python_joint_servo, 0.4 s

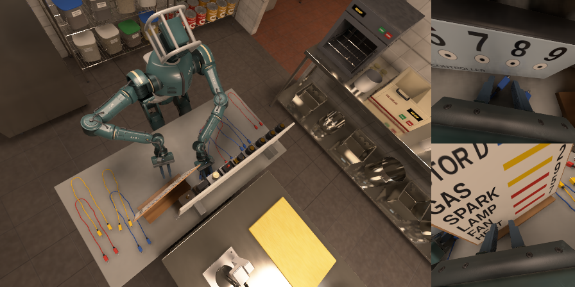R joints 116 71 -124 124 43 -66 85, 507 -348 120, 70 -22 -68, -31 -95 -1, 24. L joints 86 -14 -111 53 49 -55 83, 631 -133 16, 72 -9 -68, -12 -99 0, 37. Torso joints 356. Base. Camera 775 -494 1267, -21 38 -90, 61 77 19
right.servo_j([2.024, 1.240, -2.156, 2.172, 0.758, -1.154, 1.476])
right.gripper.move(0.024)
left.servo_j([1.494, -0.237, -1.940, 0.923, 0.858, -0.956, 1.447])
left.gripper.move(0.037)
torso.move(0.356)
base.move(0.000, 0.000, 0.000)

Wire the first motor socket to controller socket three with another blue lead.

left.gripper.move(0.002)
